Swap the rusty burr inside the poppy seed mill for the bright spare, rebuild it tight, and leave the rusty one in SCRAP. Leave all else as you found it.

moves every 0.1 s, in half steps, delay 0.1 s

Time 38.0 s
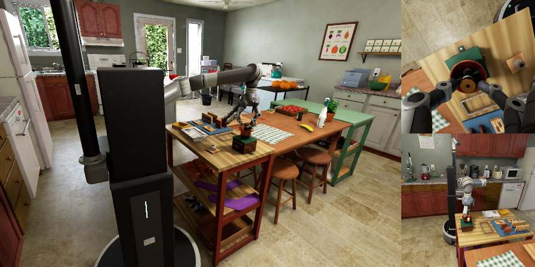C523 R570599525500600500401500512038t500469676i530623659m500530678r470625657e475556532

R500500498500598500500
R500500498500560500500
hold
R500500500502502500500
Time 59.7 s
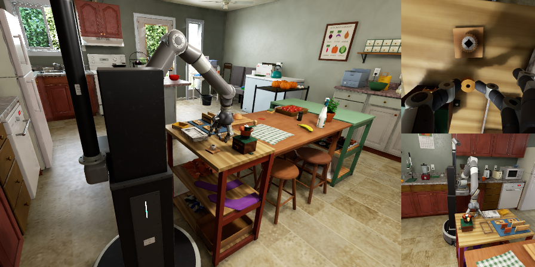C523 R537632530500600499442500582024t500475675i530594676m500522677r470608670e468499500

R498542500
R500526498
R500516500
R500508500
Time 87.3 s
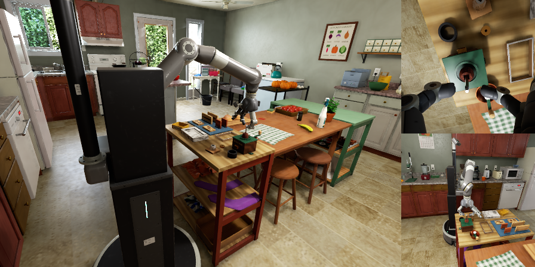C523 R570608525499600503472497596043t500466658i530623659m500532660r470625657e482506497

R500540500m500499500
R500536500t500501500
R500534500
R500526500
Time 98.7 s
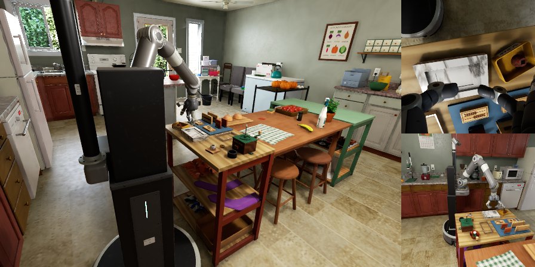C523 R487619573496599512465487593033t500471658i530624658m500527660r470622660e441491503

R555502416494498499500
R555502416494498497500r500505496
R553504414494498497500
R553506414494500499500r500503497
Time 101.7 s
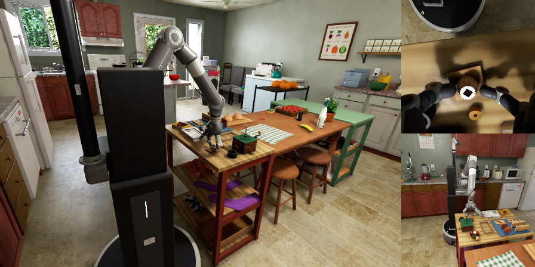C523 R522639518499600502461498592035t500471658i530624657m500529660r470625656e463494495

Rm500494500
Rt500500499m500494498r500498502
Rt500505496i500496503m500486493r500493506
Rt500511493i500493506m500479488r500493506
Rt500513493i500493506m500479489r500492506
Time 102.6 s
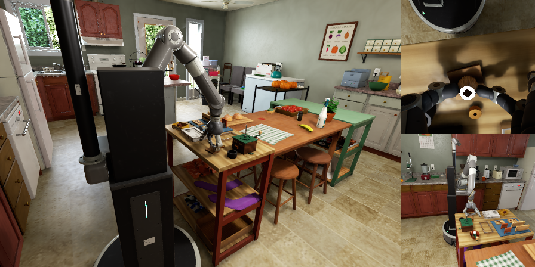C523 R522637518499600502461498592030t500471658i530613667m500525659r470612667e462492494

R529434504500488500500i500492505r500492505
R549426507500478500500r500492505
R568422511500468500500i500494503r500492505
R578426512500464500500
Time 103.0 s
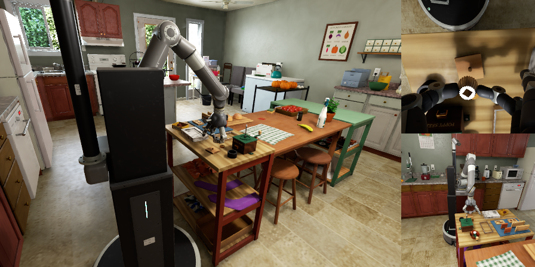C523 R530622519499600502449498586030t500472658i530605672m500525659r470602673e461489489

R583430513500462500500t500515492i500495502m500478490r500496502
R584432513500460500500i500495502
R586434512500460500500i500495502
R588438512500462500500
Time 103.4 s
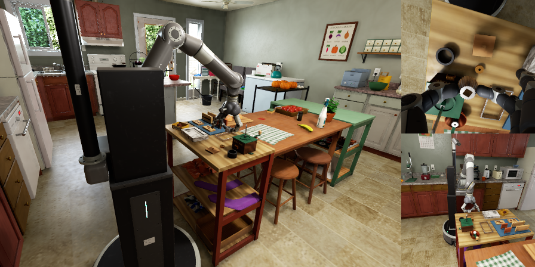C523 R548606522498600502426497567030t500472658i530598675m500525660r470597676e470493487

R587450514500466500500r500498500
R581462513500474500500
R562480510500482500500
R537500505502490498500
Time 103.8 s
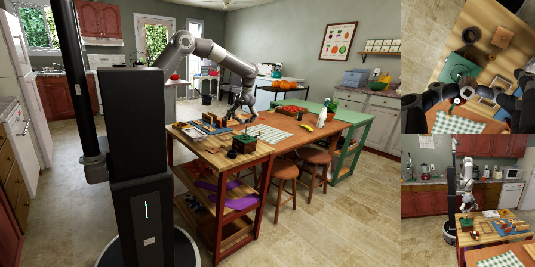C523 R566596525497600501412497548030t500472658i530595676m500525660r470595676e481501489

R516508502502496498500
hold
hold
hold
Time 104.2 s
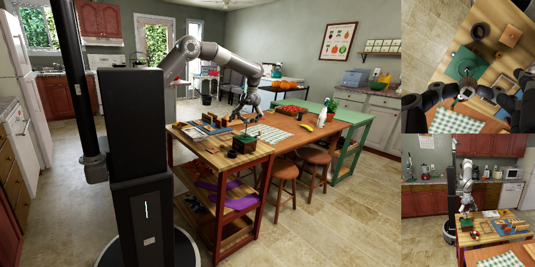C523 R570597525497600501411497545030t500472658i530595676m500525660r470595676e483502489

R500506502500498498500
R500516502500496498500
R498528500500496500500
R500538498
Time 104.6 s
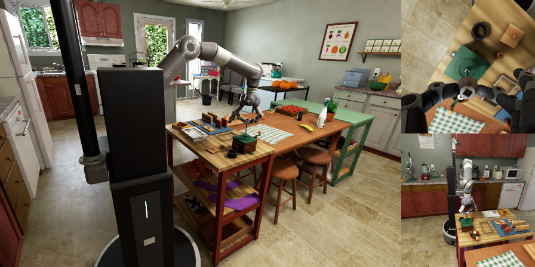C523 R570600525498600501410498543030t500472658i530595676m500525660r470595676e483503490

R500548498
R498552500
R498550502e508516515
R500544500
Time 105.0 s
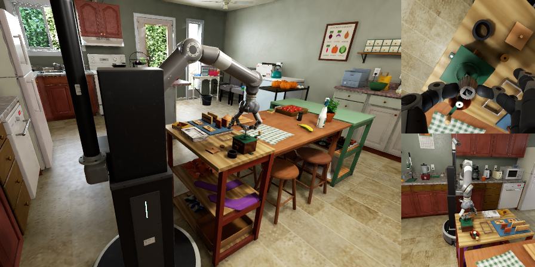C523 R570611525498600501410497543030t500472658i530595676m500525660r470595676e486506492

R500534500
R500520498
R500514498
R500514500
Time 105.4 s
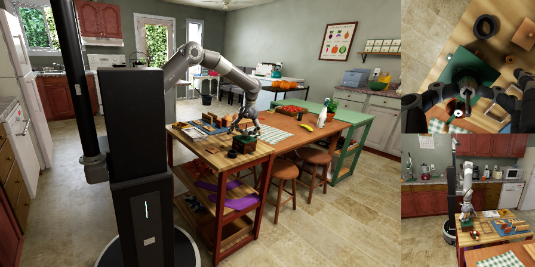C523 R570618525498600501410498543030t500472658i530595676m500525660r470595676e487508493

R500514500
R500514500
R498512500
R498510500
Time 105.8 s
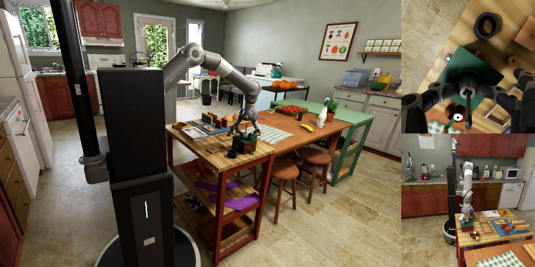C523 R570621525498600501410498543030t500472658i530595676m500525660r470595676e488510493

hold
hold
R500502500t500508496m500488495
Rt500500501m500499500
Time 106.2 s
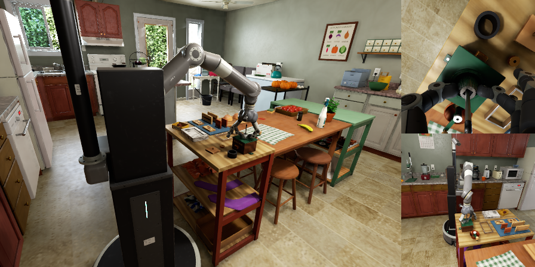C523 R570622525498600501410498543030t500472658i530595676m500525660r470595676e488510493

R500500500t500498500m500501500
Rt500497500m500503500
R500498498t500497500
hold
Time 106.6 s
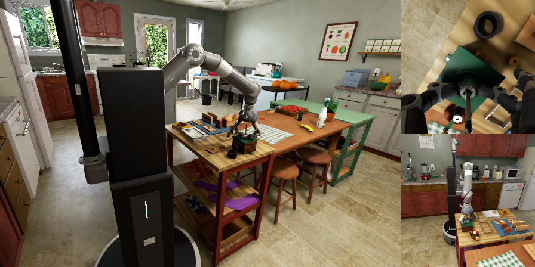C523 R570622525498600501410498543035t500469658i530595676m500528660r470595676e488510493

R500492500t500499500i500504498m500501500r500504498
R500486500i500515492r500515492
R500470500i500520488r500517491
R500458500i500519488r500520487
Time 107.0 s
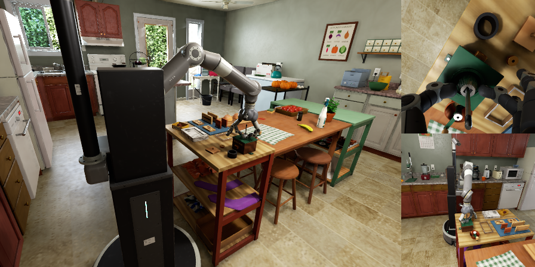C523 R570618525498600501410498543037t500468658i530608669m500529661r470607670e487508493

R500462500t500501500i500515489r500516489
R500476500i500510493r500511491
R500488500i500506495r500506495
hold
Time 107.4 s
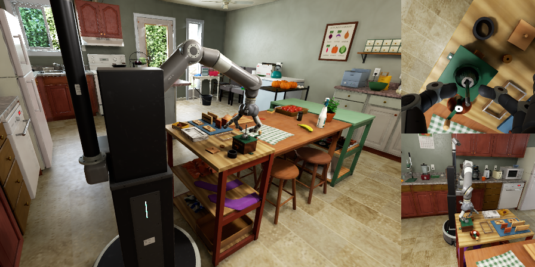C523 R570612525498600501410498543036t500469658i530623658m500529661r470621660e485506492

Rr500505496
Ri500501499
Rr500502498
Rt500493508i500496504m500507507r500495504
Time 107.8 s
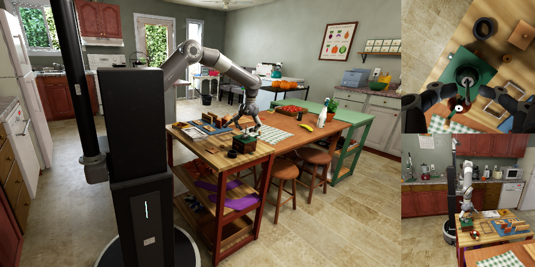C523 R570612525498600501410498543036t500469658i530624657m500529661r470624657e486506492

Rt500476517i500485511m500526516r500485511
Rt500456519i500475517m500547518r500475516
Rt500448511i500472517m500552510r500473516
Rt500465503i500480510r500480510
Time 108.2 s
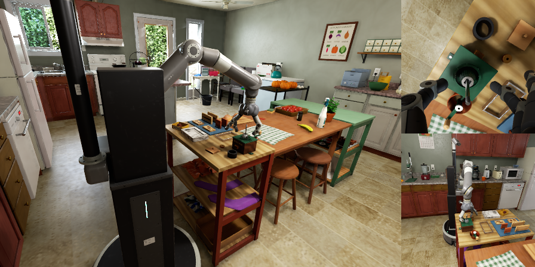C523 R570612525498600501410498543121t500430679i530602673m500574680r470601673e486506492

Rt500481498i500488505
Rt500490498m500504499r500496502
Rm500501499
Rt500502498i500495500m500496499r500494500
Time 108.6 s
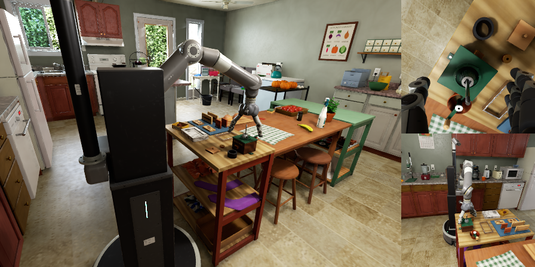C523 R570612525498600501410498543152t500408677i530590678m500590679r470591678e486506492

R498500498t500512499i500487500m500489499r500487500
R495500497i500488500m500489500
R493500493t500509499i500489500m500489500r500489500
R490502487500502500500t500507499i500489500m500488500r500489500
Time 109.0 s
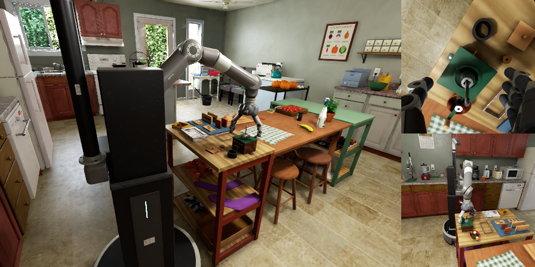C523 R569612524498600501410498543134t500420676i530576678m500577678r470577678e485505491

R485504482t500507500i500488500m500489500r500488500
R481504478500504500500t500507500i500488500m500489500r500489500
R476506475500506500500t500507500i500488500m500488500r500488500
R474508471498506500500t500507500i500495500m500490500r500495500
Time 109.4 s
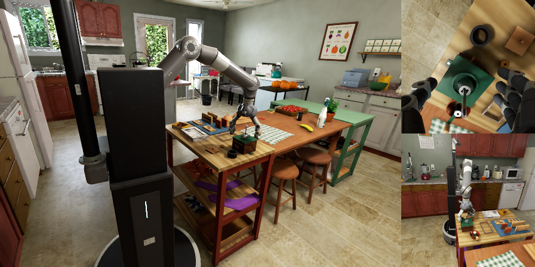C523 R565614520498600501411498545112t500428676i530562678m500563678r470563678e482502489

R474508469498506500500t500508500i500495500m500495500r500495500
R471512468500508498500t500509500m500497500r500496500
R471512468500508498500t500504500i500499500m500499500r500499500
R471512468498508500500t500504500i500496500m500495500r500496500
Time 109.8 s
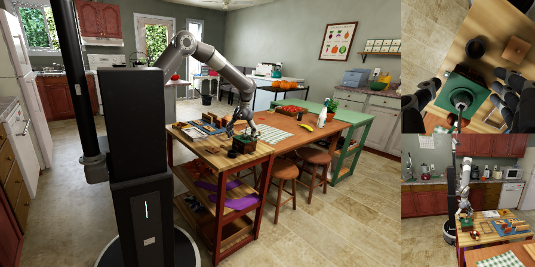C523 R559616513499600501414499550098t500436676i530558678m500557678r470558678e478497486

R472514470498508500500i500499500m500499500r500499500
R472518472500508500500
R474520473500506500500t500511500i500495500m500496500r500495500
R478522473498506500500t500504500i500501500m500501500r500500499
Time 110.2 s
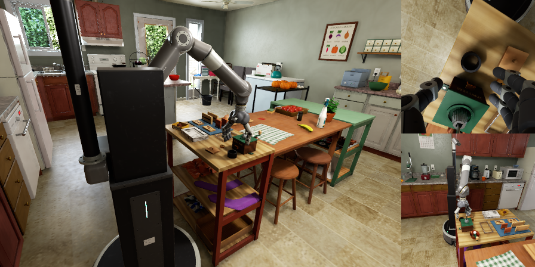C523 R553620506500600501417499555093t500439676i530556678m500555678r470556678e475494484

R483522480t500505500i500498500m500498500r500498500
R486520486500504500500t500498499i500503500m500503500r500502500
R490518489i500502500m500502500
R495516493500502498500
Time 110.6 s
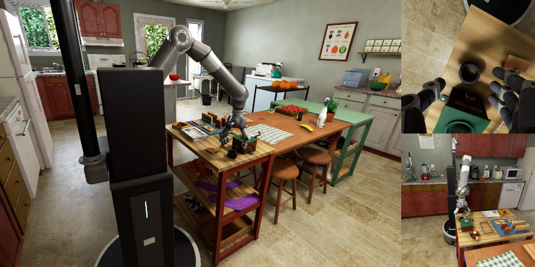C523 R550625502500600500418500558091t500442676i530556678m500556678r470555678e475494484

R498512498t500499500r500501500
R500506500
R500502500
hold
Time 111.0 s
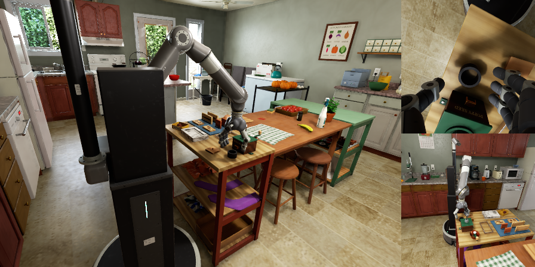C523 R550626502501600500419500558092t500441676i530556678m500556678r470556678e475494484

hold
R498512500t500509500i500492500m500495500r500495500
R498526500t500510500i500490500
R498536500t500505500i500495500m500495500r500495500
R498540500t500505500i500496500m500495500r500495500
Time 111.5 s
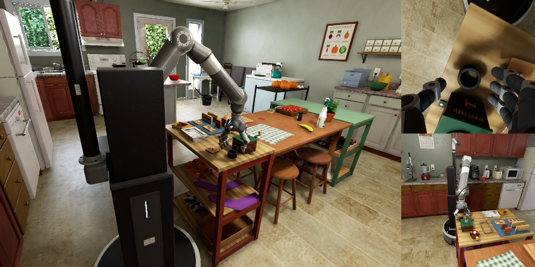C523 R549630502500600500419500558081t500448676i530549678m500552678r470552678e477496485

R500534500m500495500r500495500e514516514
R500524500m500499500r500499500
R500512500t500510499i500494500m500496500r500496500
Rt500503500i500498500m500498500r500498500
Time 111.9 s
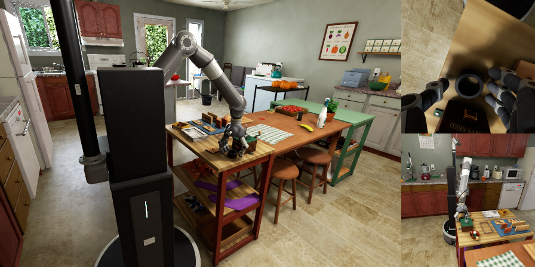C523 R549637502500600500419500558074t500451676i530547678m500548678r470548678e480499487

Rt500499500i500501500
Ri500502500
Rt500504500i500495500m500496500r500496500
Rt500512500i500488500m500488500r500488500
Ri500488500m500488500r500488500
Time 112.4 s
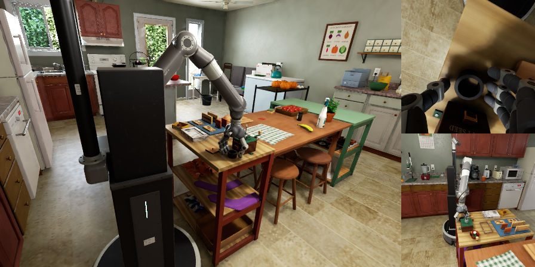C523 R549637502501600500419500558067t500454676i530544678m500545678r470545678e480499487

Rt500512500i500488500m500488500r500488500
Rt500512500i500487500m500501500r500488500
Rt500499500i500488500r500488500
Rt500503499i500501500m500495499r500501500
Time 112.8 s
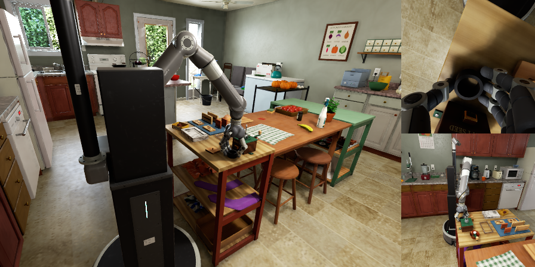C523 R549637502501600500419500558052t500465677i530528678m500540679r470529678e480499487

Rt500505498i500502499m500489498r500502499
R500498500t500511497i500501498m500488498r500501499
R500488500
R500476500t500512497i500497499m500487498r500497499
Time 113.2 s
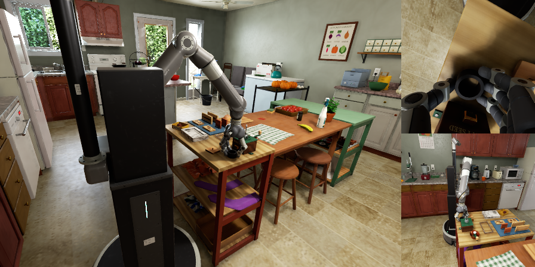C523 R549637502500600500419500558051t500465676i530527677m500539679r470529677e479498487

R500456502
R503436504
R507418509i500498500m500485497r500499500
R514406512
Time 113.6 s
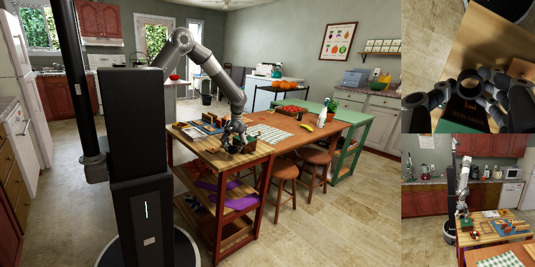C523 R549626503501600500419501558050t500466675i530526677m500540679r470526677e474493484

R519404520
R526408527
R533414536
R540418543
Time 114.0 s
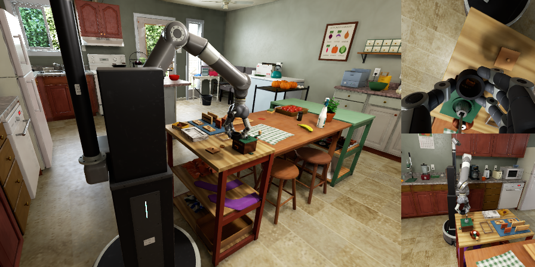C523 R554605508501600500419501558050t500466675i530525677m500540679r470526677e470490482

R547430550
R552444556
R552468554
R545490548
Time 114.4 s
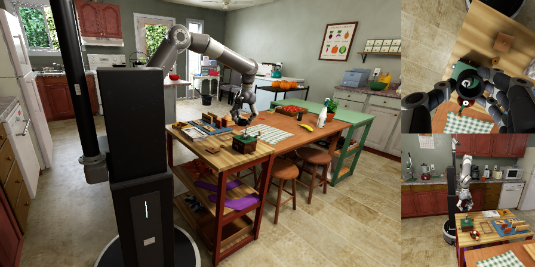C523 R565591519500600500419500558050t500466675i530525677m500540679r470526677e476497487

R528508530
R512516513
R502510502
hold
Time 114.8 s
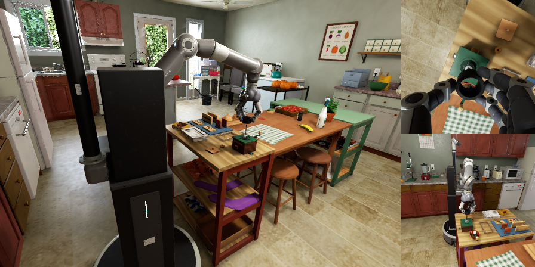C523 R570593525500600500419500558050t500466675i530525677m500540679r470526677e480501490

R500500498
hold
hold
R500498500
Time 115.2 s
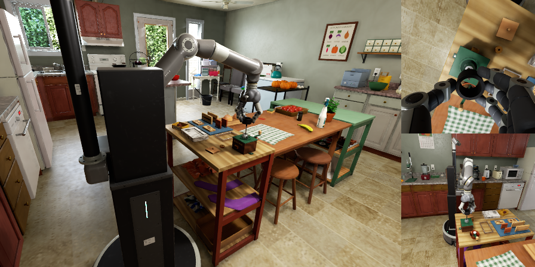C523 R570593525500600500419500558050t500466675i530525677m500540679r470526677e480501490

R500502500
R502510500
R502520500
R502526500
R500534500
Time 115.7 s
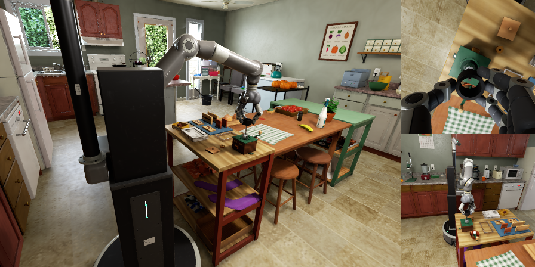C523 R571596525500600500419500558050t500466675i530525677m500540679r470526677e482502491

R500544500
R500554498
R500558498e510518515
R500550500
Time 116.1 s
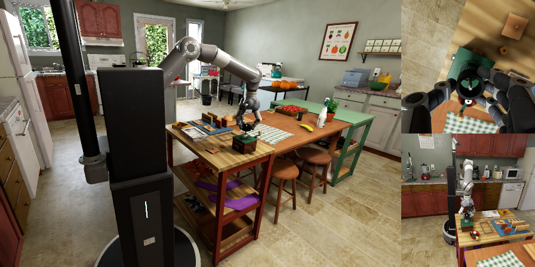C523 R571607524500600500419500558050t500466675i530525677m500540679r470526677e484505493

R498538502
R500526500
R500516498
R500512498
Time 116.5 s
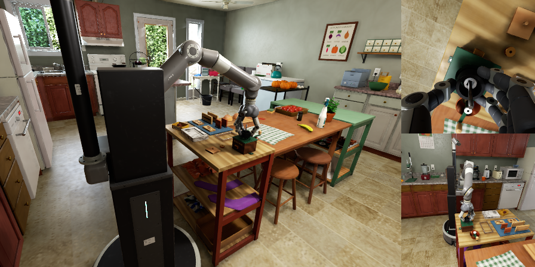C523 R571615525500600500419500558050t500466675i530525677m500540679r470526677e485508494

R498510500
R498508500
hold
hold
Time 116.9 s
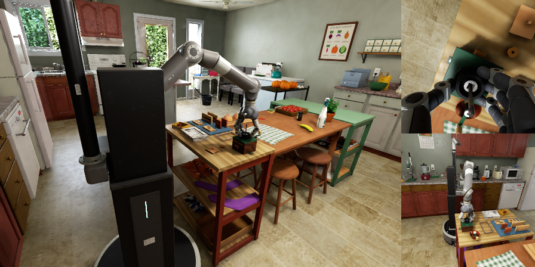C523 R571617525500600500419500558050t500466675i530525677m500539679r470526677e486508494

R500502500
hold
Rt500505499m500492499
Rt500501500i500499500m500499500
R498500500t500499500i500502500m500502500r500502500
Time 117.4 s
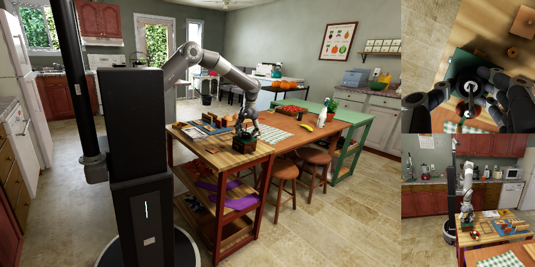C523 R571617524500600500419500558051t500465676i530525677m500540679r470526677e486508494

Rt500498500i500503500m500503500r500503500
R500498500t500496500i500505500m500504500r500505500
Rt500492500i500513501m500507500r500512501
R500490500t500484500i500521501m500514500r500520501
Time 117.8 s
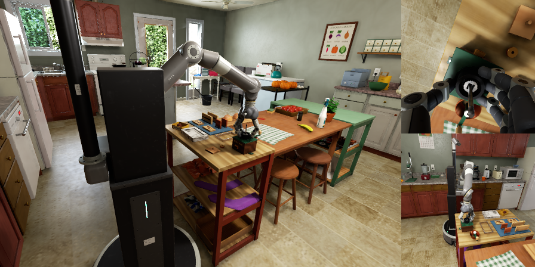C523 R571617525500600500419500558059t500461676i530531677m500544679r470531677e485508494

R500480500t500481500i500524501m500516499r500523501
R500464502500502500500m500510499
R503446506m500502499r500509500
R515448524500508502500m500498500r500504500
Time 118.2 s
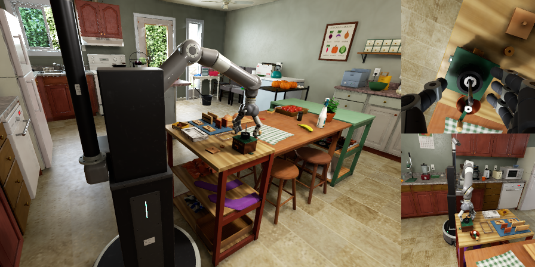C523 R571609525501600500419500559090t500444676i530553678m500557678r470553678e484506493

R533470550500516502500
R546500572500522502500i500501500
R549520578500526500500
R546532574500528500500
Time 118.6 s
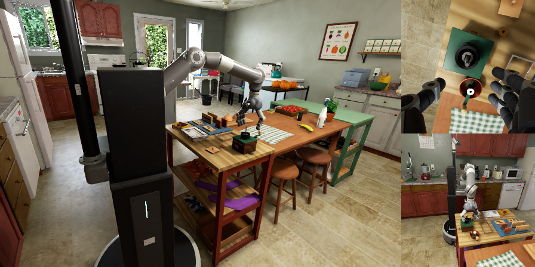C523 R580607539499600500429500571089t500443676i530555678m500555678r470555678e492519500

R539540565502526500500
R536548558502522500500
R526546541502516500500
R513542522502508500500
